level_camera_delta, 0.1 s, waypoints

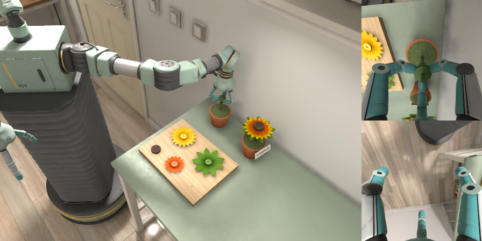R -542 764 517, 0 100 0, 100 0 3, 142, tips 0 -82 147, 71 41 147, -71 41 147. L 185 910 925, 0 100 0, 38 0 92, 27, tips 0 24 132, 18 -10 132, -18 -9 132. Base. Camera 1066, 0 75 66, 100 0 0

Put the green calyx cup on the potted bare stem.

R500500500500500500500 L500514500500500500485t500492496i496506497m503505497 B500500499
